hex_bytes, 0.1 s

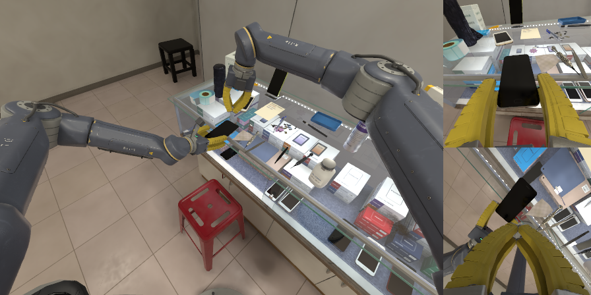R 40 432 602, -18 98 1, 98 18 -9, 0. L -25 569 602, 60 37 70, 76 0 -65, 76. Camera 1484, 0 73 68, 100 0 0

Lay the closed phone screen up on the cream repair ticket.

86E7A58FC82F812815FF1800800800800800800763
